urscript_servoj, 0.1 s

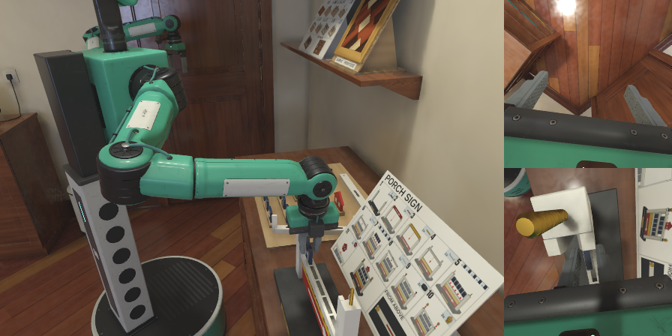R joints 101 133 -109 102 -92 80 -86, 141 -730 168, 8 11 -99, 82 -57 0, 22. L joints 128 69 -111 114 108 -98 44, 477 375 434, 0 0 -100, 0 100 0, 110. Torso joints 671. Base. Camera -369 -1130 705, 58 68 -44, 74 -67 -5
servoj([1.7617, 2.3236, -1.8976, 1.7716, -1.5976, 1.4044, -1.5027]) # right
rq_move(204) # right
servoj([2.2287, 1.2074, -1.9289, 1.9984, 1.8847, -1.7161, 0.7723]) # left
rq_move(0) # left
set_torso([0.671])
set_base([0.000, 0.000, 0.0000])

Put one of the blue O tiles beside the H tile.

servoj([1.7615, 2.3289, -1.8710, 1.7815, -1.5945, 1.4306, -1.4986]) # right
servoj([2.2299, 1.2076, -1.9282, 1.9976, 1.8858, -1.7176, 0.7718]) # left
set_torso([0.670])
